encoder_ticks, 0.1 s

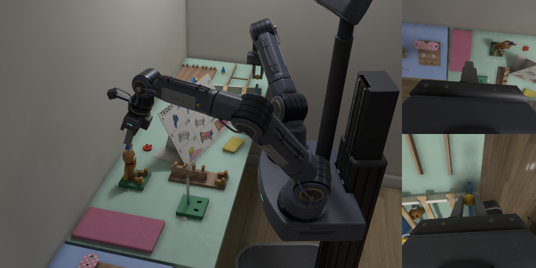R joints 68 38 -34 60 22 67 2, 103 -760 120, 0 0 -100, -99 16 0, 25. L joints -9 37 20 60 -34 74 12, 616 101 353, 33 -9 -94, -26 -96 0, 0. Torso joints 460. Base. Camera 413 1288 1191, -1 -82 -57, -100 2 0
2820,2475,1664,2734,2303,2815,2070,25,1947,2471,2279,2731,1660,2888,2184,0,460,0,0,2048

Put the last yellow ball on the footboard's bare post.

2821,2477,1665,2734,2304,2809,2070,0,1947,2471,2279,2731,1660,2888,2185,0,460,0,0,2048
